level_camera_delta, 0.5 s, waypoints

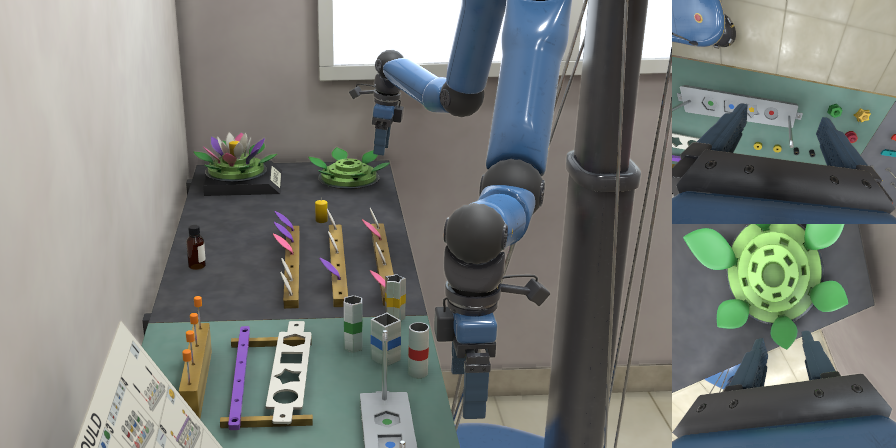R 108 807 2346, -10 99 4, 23 -2 97, 47. L 166 700 1052, 0 100 0, 2 0 -100, 94. Base. Camera 1729, -1 40 92, 100 1 0

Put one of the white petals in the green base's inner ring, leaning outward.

R474445434500424496491 L500500500 B500500500
